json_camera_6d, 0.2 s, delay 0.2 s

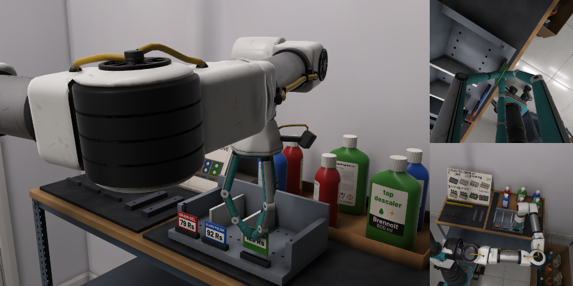R 69 155 746, 0 97 25, -64 20 -74, 0, tips 0 -8 198, 4 3 199, -4 3 199. Base. Camera 1232, 0 -97 -26
{"arm": {"position": [0.069, 0.155, 0.746], "rotation": [0.765, 0.163, -0.623, -0.644, 0.196, -0.740], "gripper": 0.000, "thumb": [0.000, -0.008, 0.198], "index": [0.004, 0.003, 0.199], "middle": [-0.004, 0.003, 0.199]}, "base": [0.000, 0.000, 0.000]}

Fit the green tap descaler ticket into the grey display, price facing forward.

{"arm": {"position": [0.070, 0.158, 0.747], "rotation": [0.765, 0.147, -0.627, -0.644, 0.165, -0.747], "gripper": 0.005, "thumb": [0.000, 0.004, 0.194], "index": [-0.010, -0.006, 0.193], "middle": [0.010, -0.006, 0.192]}, "base": [0.000, 0.000, 0.000]}
